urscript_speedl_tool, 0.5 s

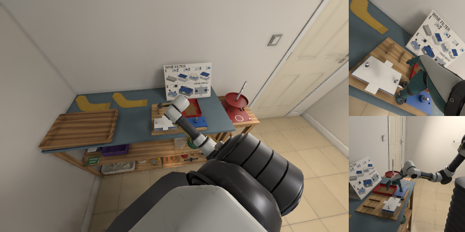R -7 597 523, -4 100 0, -13 0 99, 96, tips 15 -10 124, 24 104 125, 7 105 125, -10 40 66, -21 39 60. Base. Head -41 50. Camera 1539, 0 77 64, 100 0 0

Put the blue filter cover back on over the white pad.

speedl(in_tool([-0.106, -0.010, 0.026, -0.13, 0.29, 0.42]), a=5)
rq_move(81)
set_thumb([0.000, 0.037, -0.001])
set_index([0.000, -0.035, 0.001])
set_middle([0.000, -0.038, 0.000])
set_ring([0.000, 0.000, 0.000])
set_little([0.000, 0.000, 0.000])
set_base([0.000, 0.000, 0.000])
set_head([0.00, 0.00])
